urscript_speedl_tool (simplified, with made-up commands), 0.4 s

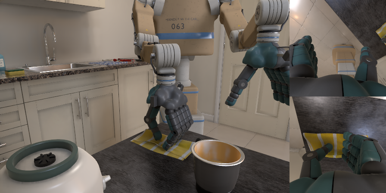R 66 304 630, 1 100 0, 80 0 -60, 33, tips 0 -31 180, 43 28 183, 14 28 183, -14 28 183, -43 28 183. L 378 183 648, 0 100 0, -100 0 -4, 156, tips 0 97 180, 43 -93 183, 14 -93 183, -14 -93 183, -43 -93 183. Camera 1094, 0 25 97, 100 2 0

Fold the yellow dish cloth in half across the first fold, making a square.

right: speedl(in_tool([-0.004, -0.002, 0.021, 0.01, 0.00, 0.00]), a=5)
right: rq_move(201)
right: set_thumb([0.000, 0.000, 0.000])
right: set_index([0.000, 0.000, 0.000])
right: set_middle([0.000, 0.000, 0.000])
right: set_ring([0.000, 0.000, 0.000])
right: set_little([0.000, 0.000, 0.000])
left: speedl(in_tool([-0.002, -0.001, -0.001, 0.00, 0.00, 0.00]), a=5)
left: rq_move(0)
left: set_thumb([0.000, 0.000, 0.000])
left: set_index([0.000, 0.000, 0.000])
left: set_middle([0.000, 0.000, 0.000])
left: set_ring([0.000, 0.000, 0.000])
left: set_little([0.000, 0.000, 0.000])
